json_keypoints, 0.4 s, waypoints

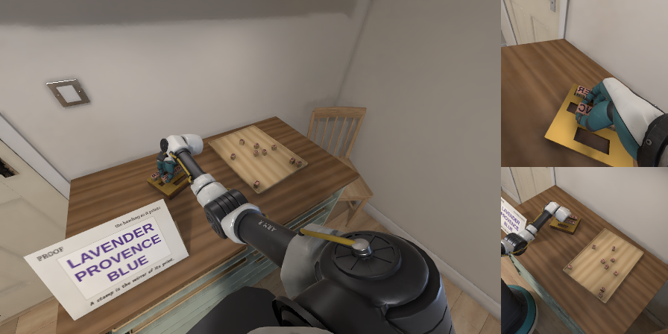R 693 -128 900, -4 33 -94, 96 28 6, 9, tips 15 30 124, 15 64 125, 7 45 63, -10 43 56, -22 42 51. Base. Head -40 42. Camera 70 -56 1470, 55 -47 -69, -64 -77 2
{"arm": {"points": [697.1, -168.3, 1012.9, 679.0, -132.5, 898.9, 706.8, -124.5, 900.7], "thumb": [15.5, 30.2, 124.0], "index": [15.1, 63.6, 125.4], "middle": [6.7, 44.8, 63.2], "ring": [-10.0, 43.2, 55.6], "little": [-22.0, 41.7, 50.6]}, "base": [0.0, 0.0, 0.000], "head": [-0.698, 0.740]}

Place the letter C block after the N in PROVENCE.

{"arm": {"points": [703.3, -167.4, 1011.4, 684.8, -132.5, 897.6, 704.0, -127.0, 898.0], "thumb": [17.1, 46.7, 118.9], "index": [18.2, 46.5, 119.3], "middle": [6.6, 44.8, 63.1], "ring": [-10.1, 43.4, 55.5], "little": [-21.4, 41.3, 51.0]}, "base": [0.0, -0.1, -0.001], "head": [-0.695, 0.739]}
